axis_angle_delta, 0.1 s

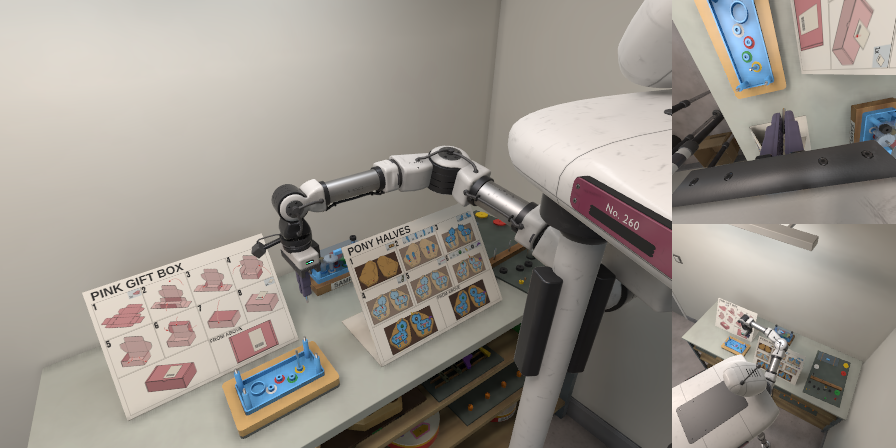R 435 537 197, 1 -1 -100, 88 48 0, 5. Base. Camera -270 436 730, 89 2 -46, -3 -100 -9

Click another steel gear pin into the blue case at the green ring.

position: -5.8 2.7 -2.5; rotation: 0.91 0.38 0.16 0.2; gripper: 0.0
base: 0.0 0.0 0.0
